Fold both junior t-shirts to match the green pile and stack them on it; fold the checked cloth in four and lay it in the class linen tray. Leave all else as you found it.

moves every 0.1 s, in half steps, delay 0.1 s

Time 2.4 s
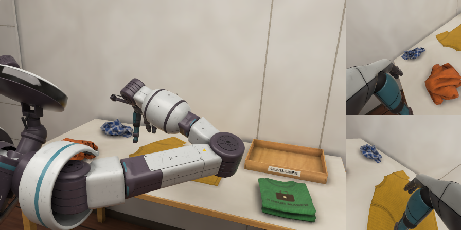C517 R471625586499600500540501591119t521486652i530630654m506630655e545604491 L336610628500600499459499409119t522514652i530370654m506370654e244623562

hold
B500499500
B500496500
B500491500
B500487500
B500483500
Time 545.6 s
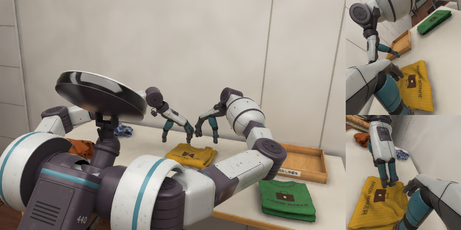C517 R547642626496600493435503576098t521499654i530617654m506617655e585613504 L509643619499598518400500496099t522503653i530382655m506382655e376610585

R468512491498474505500 L512512471504524500500
R467512494498474505500 L516514470504524500500
R464514495497472503500 L519514473502524499500e512506502
R459518495497472503500 L522516474502524499500
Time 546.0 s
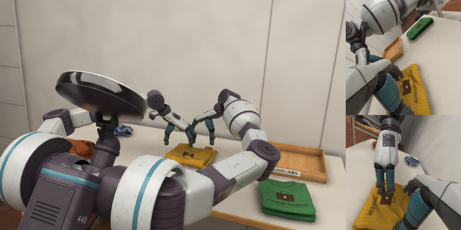C517 R540644624494599491420501561098t521499654i530617654m506617655e581616508 L512646613503598521401500514099t522503653i530382655m506382655e377613585

R457518496497474503500 L523518478502524499500
R460518497497476503500 L524518480502524499500
R465516499496478501500e473498524 L522516485502520499500
R471512499498484501500 L517512489502514499500
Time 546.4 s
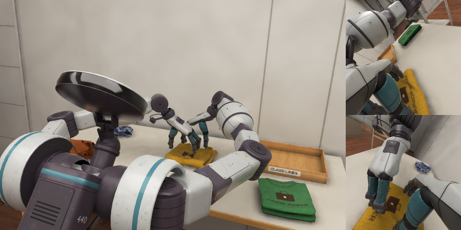C517 R531649623494599488410500544098t521499654i530617654m506617655e575619514 L518650608507597522405500532099t522503653i530382655m506382655e382615585

R480506499498490501500 L512508493500510500500
R490504497498494501500 L507504495
R497502499
hold
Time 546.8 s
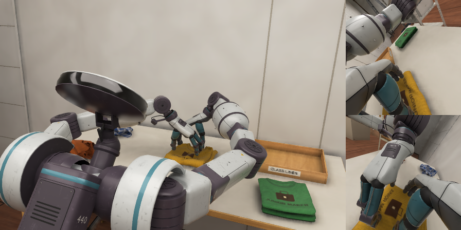C517 R527650623495599487407500537098t521499654i530617654m506617655e571619517 L520651607509597522407500538099t522503653i530382655m506382655e385617586

hold
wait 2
R507498501502504499500t500502500i500496500m500497500 L497498503500496500500t500497500i500502500m500503500
R515496505504508499500t500505500i500492500m500493500 L492494507500492500500t500493500i500505500m500507500
R522492506506512498500t500508500i500490500m500490500 L489490511498488501500t500490500i500508500m500510500
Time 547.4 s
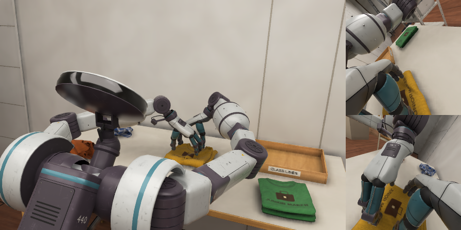C517 R529650623495599488408500539095t521500654i530615654m506616655e572619516 L519651607508597522407500536097t522501653i530384655m506384655e384617586

R526490507507518497500t500510500i500489500m500489500 L486488514496484501500t500489500i500510500m500511500
R535490507507522495500t500509500i500494500m500489500 L484488519496480501500t500489500i500510500m500511500
R541490510507524495500t500509500i500495500m500495500 L486486523496478500500t500490500i500510500m500505500
R537488511509526496500t500507500i500495500m500495500 L486486525496478500500t500497500i500503500m500505500e487482499
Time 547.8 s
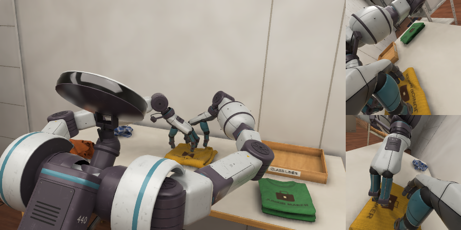C517 R535648625496600493414501552072t521511654i530604654m506602655e577618512 L516648611505598520403500523071t522488653i530395655m506397655e382615585

R534490510509526494500t500501500m500499500 L485488528496476501500t500498500i500504500
R532492511507526495500t500498500i500499500m500499500 L488488529496476501500i500501500m500502500
R530492511505526496500t500501500i500499500m500499500e520488479 L490488528496476500500t500493499i500506499m500503499
R527494513503526497500i500498500e517486483 L492492529496476500500t500499500i500501500m500501500
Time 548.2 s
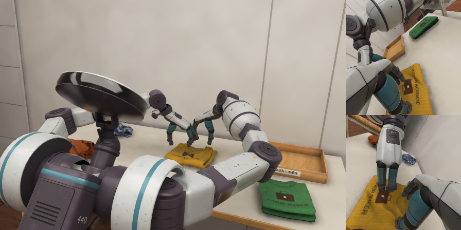C517 R543646628499600498426500568066t521513654i530600654m506600655e582617507 L513646616501598517400500505064t522485653i530400655m506400655e380612585

R524494512503526497500t501510499i500493500m500496499e514490486 L494496528496476500500t500496500i500503500m500502500
R520498511502526499500t500501500i500500501m500499500e511494489 L497500529496476500500t499502500i500498500m500499500
R518498512502526499500t500500499i500502500 L499498530494476500500i500499500
R516500513502526499500t500497500m500502500 L501500534494476500500t500502500
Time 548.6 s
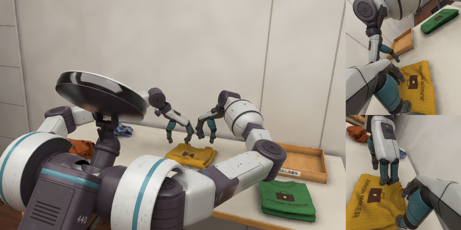C517 R548645631500600499441500581058t522519653i530597655m506598654e585615504 L512645623498599513401500487060t521482653i530402655m506401654e379610585

R514502514499526498500t500499500m500501500 L502500538493474499500
R513502512499526498500 L503500540493474499500
R512500513499526498500 L505498543493474499500
R513498512499526498500 L508498542493474499500e520488503
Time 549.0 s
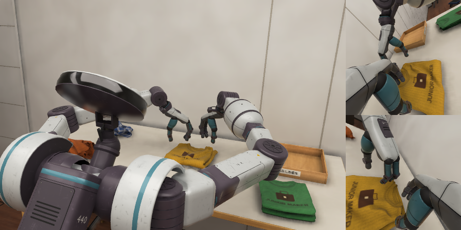C517 R551645634501600499459502591062t521517653i530599655m506599654e585613504 L512645631497600506405499468062t521483653i530401655m506401654e382610586

R512498513499526498500 L511500543494474500500
R511500511497528499500 L509500544494474500500
R509500511497528499500e497482503 L511502543496476500500
R509502511497526499500 L513500542496476501500
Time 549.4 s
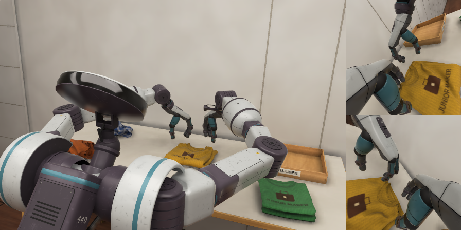C517 R554645636500600496478504598062t521517653i530599655m506599654e585611504 L514645640496600499413497450062t521483653i530401655m506401654e388608586

R507500512497526499500 L515500542496476501500
R503508514497526499500 L522508539499478503500
R496518517496524500500 L527520534500478504500e548492500
R490530517494522500500 L529528529498480505500e551494499
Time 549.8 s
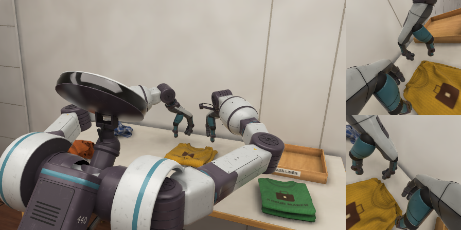C517 R555646639500600494498506600062t521517653i530599655m506599654e583608506 L518646649495600496423493436062t521483653i530401655m506401654e397607587

R489534515495520498500 L529532525497484503500e549502498
R490528513497514497500 L525530518499490503500
R491520510497510499500 L515520511501492502500
R495510504 L509508505
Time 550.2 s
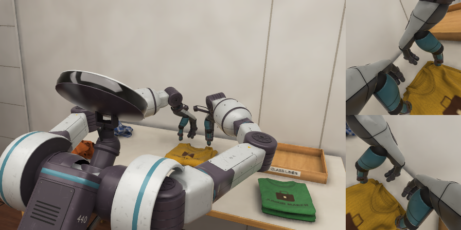C517 R552652642499599490511510599062t521517653i530599655m506599654e579609510 L523652654493599492431489428062t521483653i530401655m506401654e407607586

L503502501
hold
hold
R501508502 L500510500
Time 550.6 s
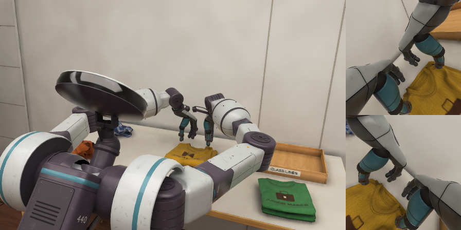C517 R552653642499599490512510599062t521517653i530599655m506599654e578609511 L524653654493599493432490427062t521483653i530401655m506401654e409607586

R503518501 L500520500
R502524499503500501500 L500526500502500499500
R502526499 L501526502
R502526499502500499500 L500526500501500497500
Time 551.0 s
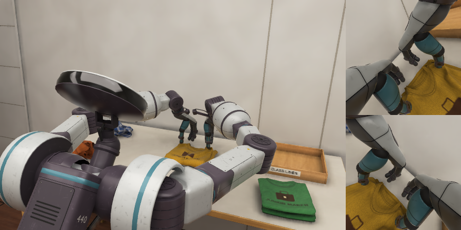C517 R552657642499600491512509599062t521517653i530599655m506599654e579611511 L524657654493600494432491427062t521483653i530401655m506401654e408609586

R503526501504500499500 L500526500
R503524501 L499524503501500497500
R502520499e505504496 L501520502
R500512500 L500512500502500499500e496500501
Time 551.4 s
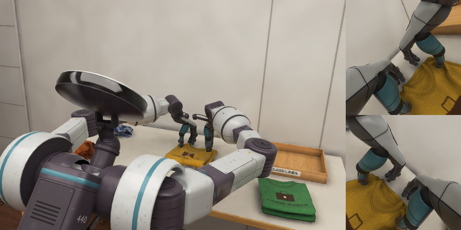C517 R553662642499600492512508599062t521517653i530599655m506599654e579615510 L524662654495600494432492427062t521483653i530401655m506401654e407612586

hold
hold
hold
hold
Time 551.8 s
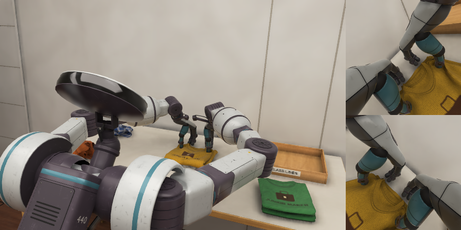C517 R553663642499600492512508599062t521517653i530599655m506599654e580614510 L524663654495600495432493427062t522483653i530401655m506401654e406612587

R500504500 L500504500
R502506499 L500506500
R502506499 L500506500
R500506500 L500506500
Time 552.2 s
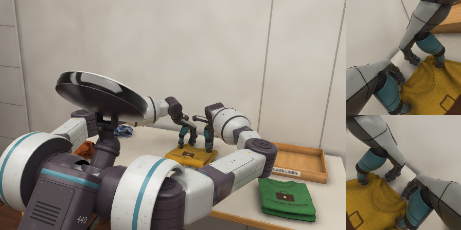C517 R553664642499600492512508599062t521517653i530599655m506599654e580615509 L524664654495600495432493427062t522484653i530401655m506401654e406613587

R500508500 L500508500
R500508500 L500508500
R500506500 L500508500
hold
hold
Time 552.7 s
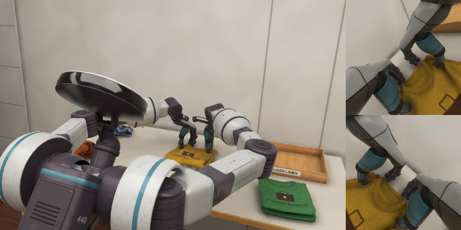C517 R553665642499600492512508599062t521517653i530599655m506599654e580615509 L524665654495600495432493427062t522483653i530401655m506401654e406613587

L500508500t499500500
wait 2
Rt500501500i500499500m500499500 Lt500498500i501502500m500501500
R499506498t500505500i500495500m500495500 L499508498498502501500t500495500i500505500m500505500
R498506494498498501500 L498508494497502503500
R498506494496498501500t500505500i500495500m500495500 L497508493495502504500t500495500i500505500m500505500
R498506494494498502500t500504500i500495500m500495500 L497508493495502504500t500496500i500505500m500505500
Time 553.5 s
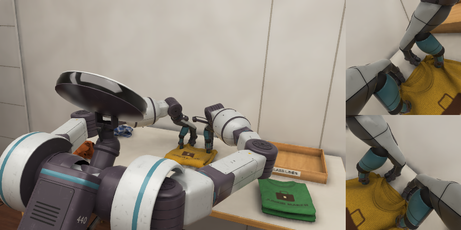C517 R552665641499600492512508599055t521520653i530596655m506595654e580615509 L523665654494600494431492428056t521480653i530403655m506404654e406613587

R496506495494498500500t500504500i500495500m500495500 L496508495496502506500t501496500i500506500m500505500
R495508493494498500500t501503500i500495500m500495500 L497508493496504506500m500505500
R497508493494498500500t501504500i500495500m500495500 L497508493495504504500t500497500i500506500m500505500
R499508492494498500500t501504500i500495500m500495500 L495508493493502505500t500497500i500506500m500505500
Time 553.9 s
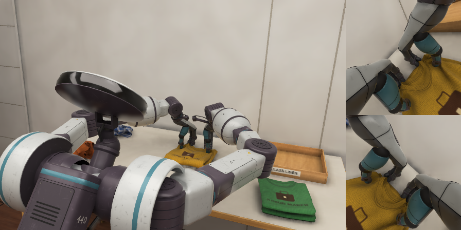C517 R551665640499599488510512599045t521525653i530591655m506590654e579615510 L523664652492599492430489429047t521476653i529407655m506410654e407613587

R498508494494496500500t500504500i500495500m500495500 L496508495494502507500t500496500i500506500m500505500
R498508494494496500500t500504500i500495500m500495500 L498508494496502506500t500496500i500506500m500505500
R497508493494498500500t500504500i500495500m500495500 L497508493496502506500t500496500i500506500m500505500
R497506493492498501500t500504500i500495500m500495500 L495508493494502507500t500496500i501506500m500505500
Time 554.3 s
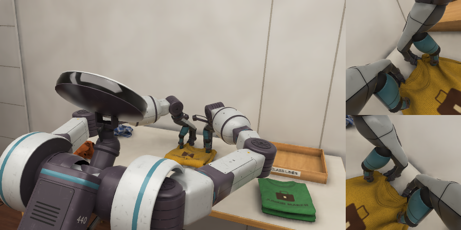C517 R551664639499599485508515599035t521530653i529587655m506584654e579615510 L522664651489599489429485431037t521472653i529413655m506416654e408612586

R497506493492498501500t500504500i500495500m500495500 L495508493494502507500t500496500i501506500m500505500
R498506494494498500500t500504500i500495500m500495500 L497508493496504506500t500496500i500506500m500505500
R497506493494498500500t500504500i500495500m500495500 L497506493496504506500t500496500i500506500m500505500
R497506493494498500500t500504500i500495500m500495500 L497506493495502504500t500495500i500506500m500505500
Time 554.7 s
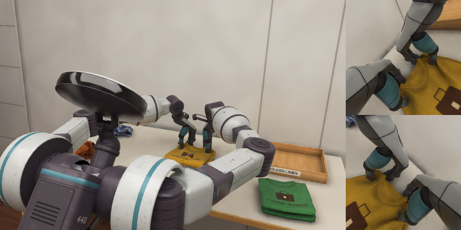C517 R550665637498598481507519598025t521534653i529581654m506578655e578614511 L521664649486598487429481433026t521468653i530419655m506422654e409612586

R497506497496498500500t500504500i500495500m500495500 Lt500495500i500506500m500505500
R497504499t500505500i500495500m500495500 Lt500495500i500506500m500505500
Rt500505500i501495500m500494500 L498506501499500503500t500495500i500507500m500505500
R500504500t500506500i501495500m500494500 Lt500494500i500507500m500505500
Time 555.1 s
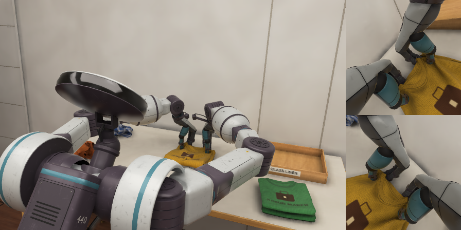C517 R550665636498598479505521598016t521538653i529575655m506573655e578614511 L521665648484598485428478434015t521463653i530426655m506428655e410612586

R500506500t500506500i500494500m500493499 L500506500t500494500i500507499m500505500
Rt500507500i500494500m500493499 Lt500493500i500508499m500505500
Rt500502499i500493500m500492499 L498508501t500497499i500508499m500506500
Ri500492499m500498498 Li500503499m500506499
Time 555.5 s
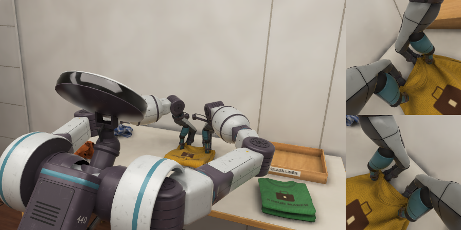C517 R550665636498598478505522597009t521539655i530571655m506568656e578614511 L521665648484597485429478434008t521461654i530431656m506433655e410612586

Ri500491499 Lt501487497i499508497m500504498
Rt501510498i499495498m500495498 Lt502478494i499512495m500505497
Rt501519495i499491496m501492497 Lt503471491i499515493m501506496
Rt502526492i499487494m501489496 Lt503471491
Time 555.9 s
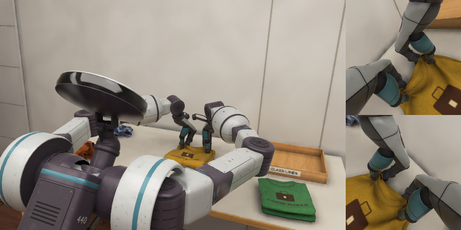C517 R550665636498598478505522597008t521538654i530565656m506567655e578614511 L521665648484597485429477434003t521461654i530437655m506437655e410612586

Rt502527491i499485493m501490495 Lm501507497
Ri499486494
L499506503
R502498499502500499500 L498498501502500499500t503471491i499514494
R501490497504500500500 L497490499503500497500
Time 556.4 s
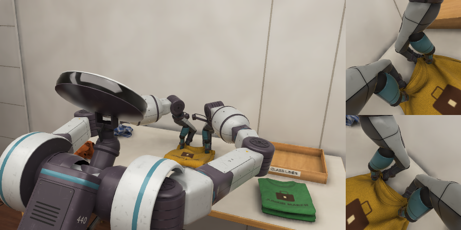C517 R550665636499598478505522597004t521541654i529565655m506565655e578614511 L521665648483597484429477434001t521460654i530438655m507438654e410612586

R499476496506500500500 L497478497506500493500
R498464494510500498500 L496464495508502493500t503471490m500507496
R496452491513500499500 L492454490509502490500i498517493
R497448486513500499500 L493448488511500489500
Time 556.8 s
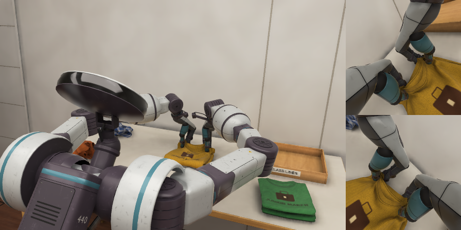C517 R549660635499599483505517598003t521541654i529566655m506565655e581613509 L520660647487598488428483433000t521456654i531435656m506438654e406611587

R496448484513500499500e526480472 L492448486509498490500e459480499
R493450483513502499500e527480470 L491448484509500490500e461478499
R492450480513502499500e527484470 L488450481509500490500e458484497
R490452476513502499500e525488471 L488450477506498489500e461486499
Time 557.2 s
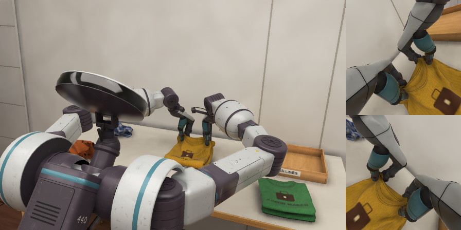C517 R548649632500600493506507600003t521541654i529566655m506565655e586609503 L519649645495600496427494432000t521456654i532435656m506439654e397607587

R490452474513502499500e524488469 L486452476507496491500
R487452473513502501500e524486469 L488454475507498491500
R489452472513502499500t503525492 L487454473507498491500
R488456470511502500500 L484456472507498491500
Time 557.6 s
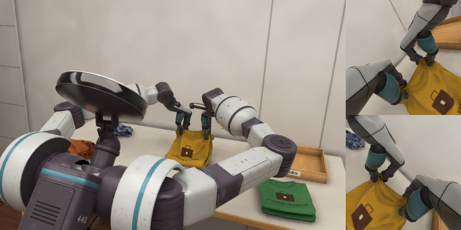C517 R546638627500600503508497600003t521542653i529566655m506565655e592606496 L517638640502600503428504431000t521455654i532435656m506439654e388604586

R488456470511502500500 L486454471510498492500
R487458468511502500500 L485458469508498493500
R487460467513502499500 L485460467507500491500
R484462465513502499500 L482462466507500491500e465484493
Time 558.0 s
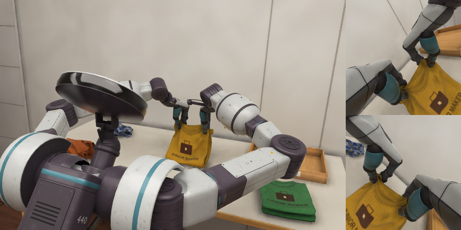C517 R543628621501599512509488599003t521542654i529566655m506565655e596604490 L514628633509599510430513430000t521455654i532435656m506439654e381602585

R484462465510502498500 L481462464508498493500
R485460463510500498500 L483460464508498493500
R485462463511500500500e516486470 L483464464508500493500
R483462464511500500500 L483462464506500493500
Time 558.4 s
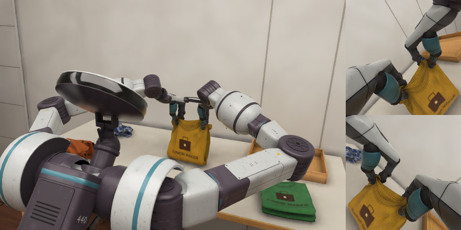C517 R540620614503598521510478597003t521542654i529567655m506565655e600603484 L511620626515598516432522430000t521455654i532435656m506438654e373599583

R484462465508502499500 L482462466506500493500
R484462465506500500500 L482462466504500494500
R487460467506500500500 L483460468504500494500
R487460468506500500500 L485458469505500496500
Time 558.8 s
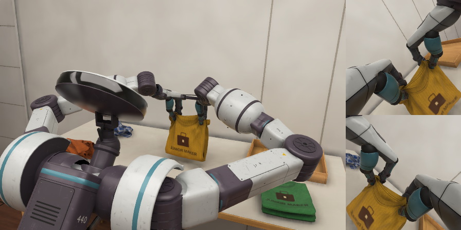C517 R537611606503596528510471595003t521542654i529567655m506565655e602600479 L507611618520596521433529431000t521455654i532435656m506438654e367597582

R487462473506500500500 L489462472505500496500e484480493
R490468476 L490468476
R493476481502500499500e503482490 L491476482501500497500
R495482487502500499500 L493482488
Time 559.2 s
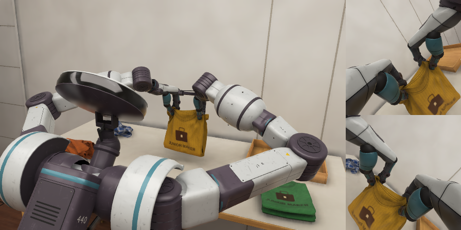C517 R534603600503594533510467594003t521542654i529567655m506565655e603598476 L505603612523594524434534432000t521455654i532435656m506438654e364594580

hold
R499498498
hold
L500500500
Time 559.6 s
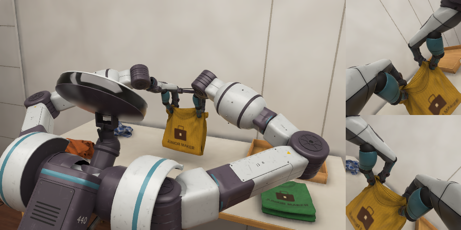C517 R533601598504594534510466594003t521543654i529567655m506565655e604596475 L504601611524594525435534432000t521455654i532435656m506438654e363593580

hold
hold
hold
L499498498
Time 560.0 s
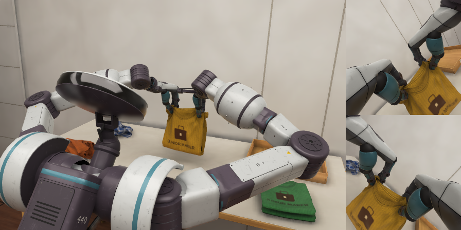C517 R533600598504594533510466594003t521543654i529567655m506565655e604596475 L504601611524594525435534432000t521455654i532435656m506438654e363593580

hold
hold
L500500500
hold
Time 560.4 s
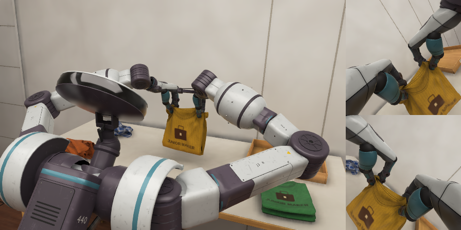C517 R533601598504594533510466594003t521543654i529567655m506565655e604596475 L504600610524594524435534432000t521455654i532435656m506438654e363593580

hold
hold
hold
hold
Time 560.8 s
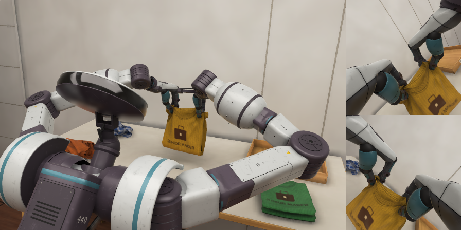C517 R533601598504594533510466594003t521543654i529567655m506565655e604596475 L504600611524594524435534432000t521455654i532435656m506438654e363593580

hold
hold
B499497500
B497494500
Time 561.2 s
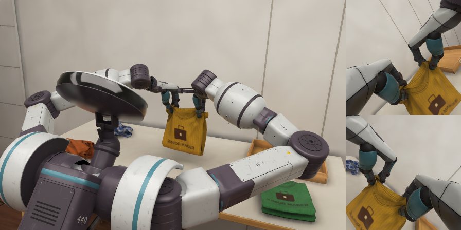C517 R533601598504594533510466594003t521543654i529567655m506565655e604596475 L504600611524594524435534432000t521455654i532435656m506438654e363593580

B495490500
B493486500
B492482500
B490478500
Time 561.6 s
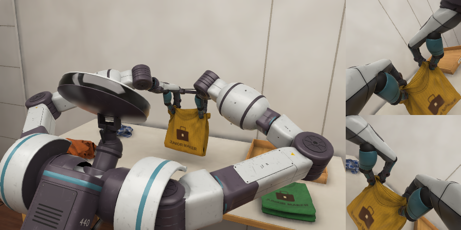C517 R536601595504594533510466594003t521543654i529567655m506565655e607595471 L506600607524594524435534432000t521455654i532435656m506438654e366593577

B489475500
B488473500
B486470500
B485468500
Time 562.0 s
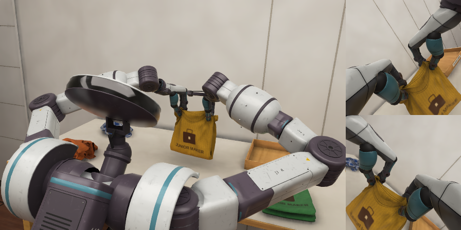C517 R544601586504594533510466594003t521543654i529567655m506565655e614595463 L514600599524594524435534432000t521455654i532435656m506438654e374593568

B484466500
B484464500
B483463500
B483462500
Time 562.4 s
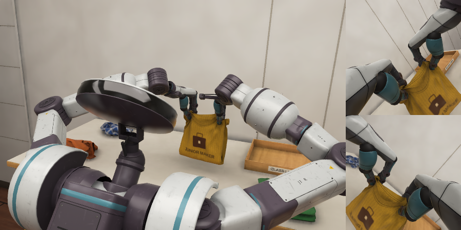C517 R554601574504594533510466594003t521543654i529567655m506565655e625596451 L525600586524594524435534432000t521455654i532435656m506438654e384593556

B482461500
B482461500
B483462500
B483463500
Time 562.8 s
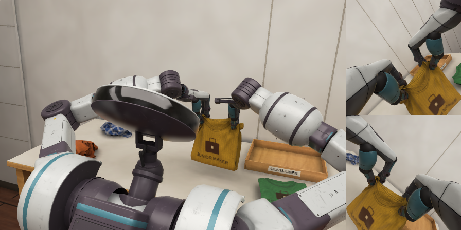C517 R567601560504594533510466594003t521543654i529567655m506565655e637596437 L537600572524594524435534432000t521455654i532435656m506438654e397593542

B484465500
B485466500
B485468500
B486470500
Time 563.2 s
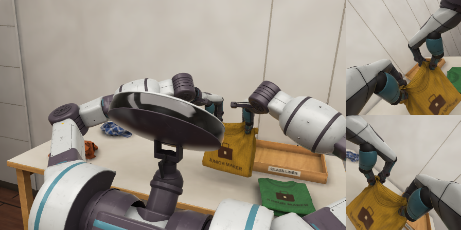C517 R578601547504594533510466594003t521543654i529567655m506565655e649596424 L549600559524594525435534432000t521455654i532435656m506438654e408593529

B487473500
B489476500
B491479500
B492482500
